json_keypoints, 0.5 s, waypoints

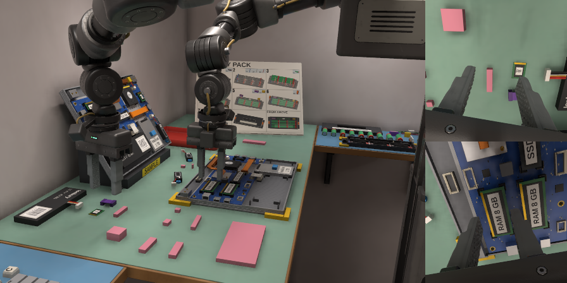R 401 77 873, 0 0 -100, -100 -5 0, 35. L 556 294 898, 0 0 -100, 98 -20 0, 50. Base. Camera 95 987 1222, 30 -91 -27, -95 -32 3
{"right": {"points": [400.9, 76.7, 993.4, 428.6, 78.1, 873.5, 373.7, 75.1, 873.4]}, "left": {"points": [556.2, 293.1, 1018.1, 590.0, 286.4, 898.0, 521.7, 300.6, 898.2]}, "base": [0.0, 0.0, 0.000]}

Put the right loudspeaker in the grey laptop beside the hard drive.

{"right": {"points": [501.8, -79.4, 1005.2, 527.7, -70.5, 885.1, 476.0, -89.1, 885.2]}, "left": {"points": [556.2, 292.8, 1018.1, 589.9, 286.2, 897.9, 521.7, 300.3, 898.2]}}
